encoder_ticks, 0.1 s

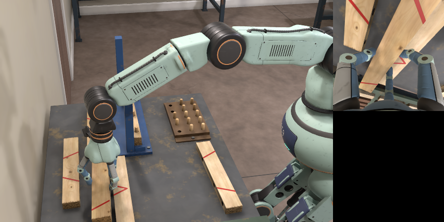R joints -18 66 42 -1 63 -168, 644 228 59, 3 3 -100, -99 -12 -3, 55, tips 0 -39 147, 28 19 146, -27 19 145. Torso joints 270. Base. Camera 488 1095 876, -2 -83 -56, -100 2 1
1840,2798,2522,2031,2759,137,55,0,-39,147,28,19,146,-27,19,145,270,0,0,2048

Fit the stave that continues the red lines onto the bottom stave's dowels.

1847,2775,2541,2078,2843,175,40,0,-25,143,24,9,143,-23,10,143,270,0,0,2048
